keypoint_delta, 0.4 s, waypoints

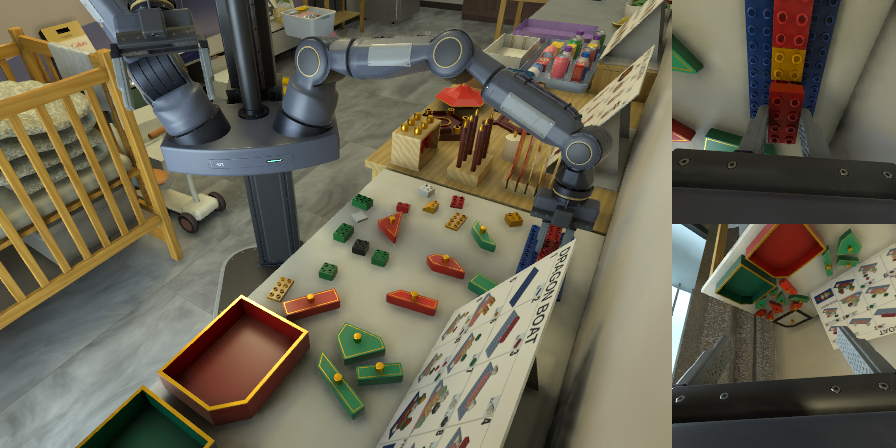R -263 255 641, 17 77 -61, 96 0 27, 110. L 422 618 667, -6 99 -11, 87 0 -50, 30. Base. Camera 692, -2 63 78, 100 3 0

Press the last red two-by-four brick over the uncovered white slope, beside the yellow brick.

R500500500 L499511499475500514527500484 B500500500
